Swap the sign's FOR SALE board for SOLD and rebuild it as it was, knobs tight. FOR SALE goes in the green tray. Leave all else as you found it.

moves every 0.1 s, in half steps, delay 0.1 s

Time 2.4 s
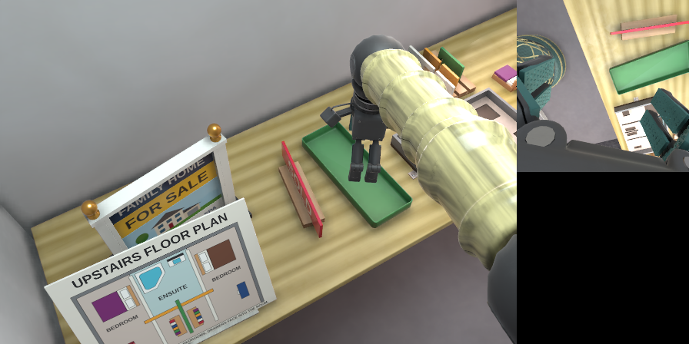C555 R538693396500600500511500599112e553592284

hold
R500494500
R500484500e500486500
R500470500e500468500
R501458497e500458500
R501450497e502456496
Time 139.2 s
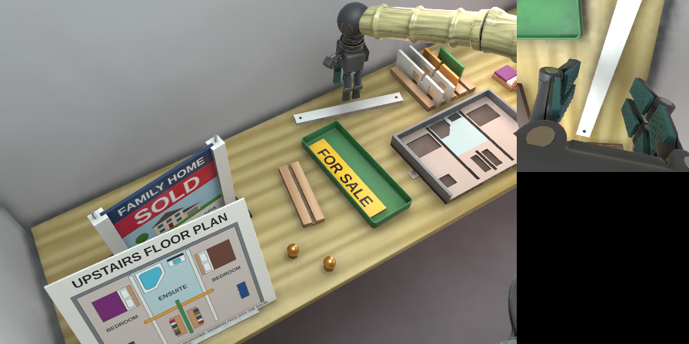C555 R551762511500600499477501597066e634666429

R516510505503502500500
hold
R497490485
hold
R496496482500500497484
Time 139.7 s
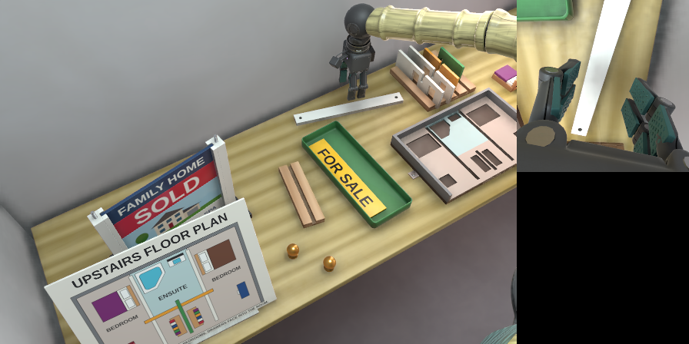C555 R553764514499600501478499598066e636667428

R499512482
R501532483
R504544485
R504548488
R506548489e438506517
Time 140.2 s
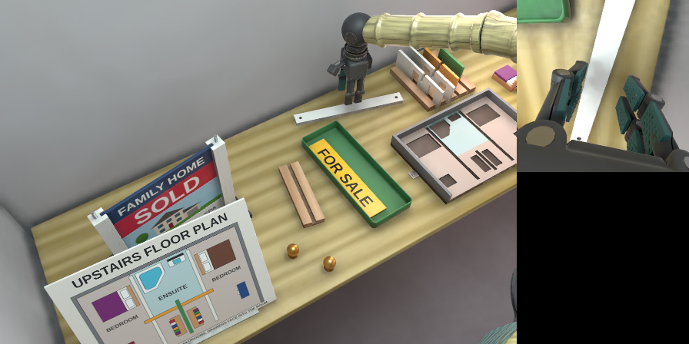C555 R552773513500600501478499598050e632666429

R506548487
R507546488
R505540491
R506524489
hold
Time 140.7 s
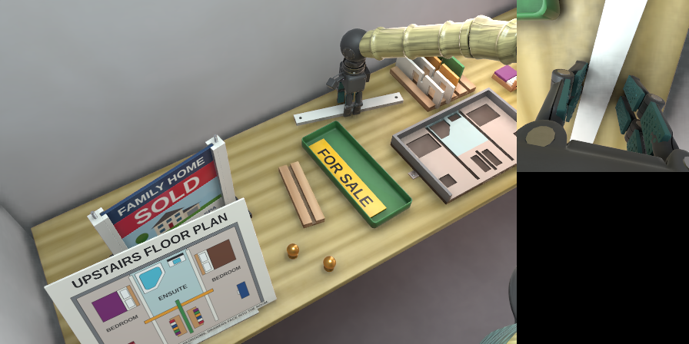C555 R552784513500600501478499598050e627666431

hold
R505498491498500499460
R505500491498500499460
R505500491498500499460
R505498491498500499464
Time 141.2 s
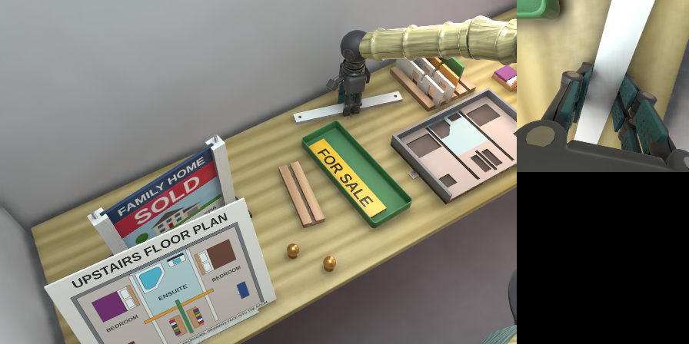C555 R552784513500600501478499598036e627666431

R505496491
R505478491
R505456491
R498432486497498500500
R490420477497496500500
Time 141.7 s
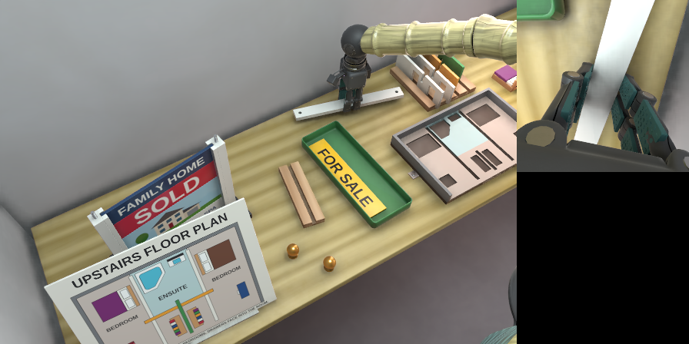C555 R552775513499600501477499597036e632666430

R474416465497494498500
R460418451497494498500
R452418444497494498500e481488505
R451418443497492498500
R448418443497492498500
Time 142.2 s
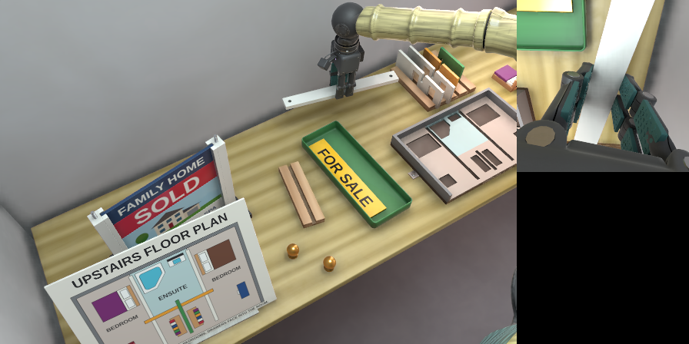C555 R542751502500600501472499596036e636665428

R447420445498492499500
R447420448497494500500
R448420449497494500500
R447420448498492499500
R444422448498492499500
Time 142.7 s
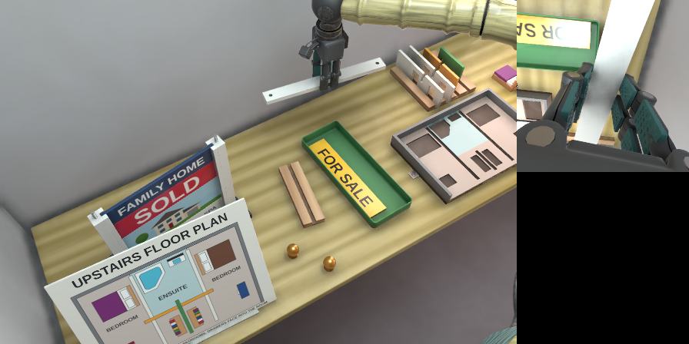C555 R527728489500600501466499594036e632656429

R444426448497494500500e468474505
R440428447497494500500e469478504
R439434444498494499500
R435440444500492500500
R432444441499492502500
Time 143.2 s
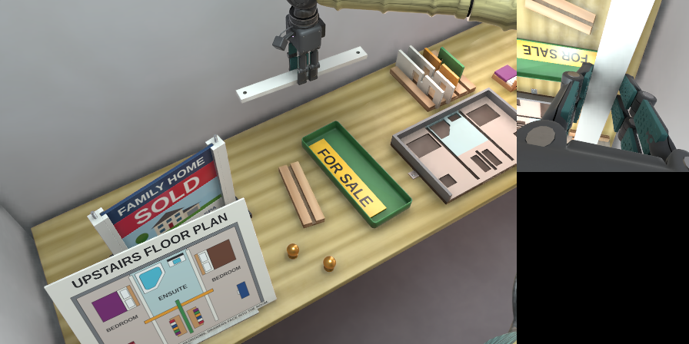C555 R511709474501600501460500591036e621643428

R433452440499494502500
R432460438499494502500e459478501
R427466437499492502500e456482501
R427474437497492500500e450478499
R429480439499492502500e447476496
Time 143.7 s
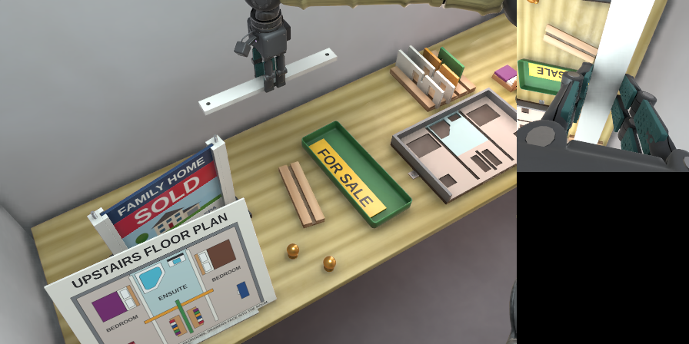C555 R490697454501600500453500588036e606631427

R429490441499494502500e445478495
R429496441499494502500e439478493
R429504444499494502500e435480492
R428508440499494502500
R422504428499494502500
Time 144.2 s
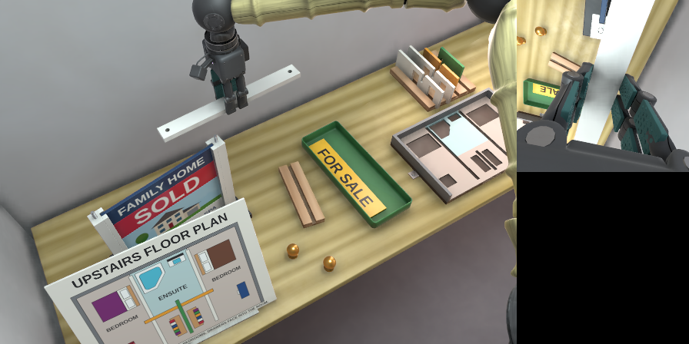C555 R469696437500600500448500585036e587624424

R419502418500494500500
R421502420500492500500e424484481
R418506423500492500500e425492482
R422508428502494501500e423492478
R427508435500494503500e423492475
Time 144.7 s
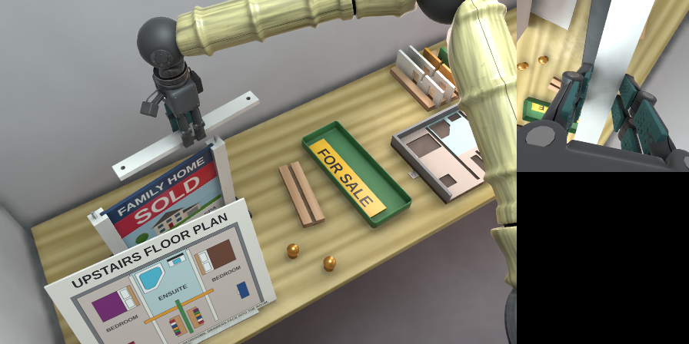C555 R446698416501600501443500582036e564619418

R430510437499494502500e426496474
R435512441499494502500e433498475
R457526458e453506486
R479536478502496501500e475512496
R497526495
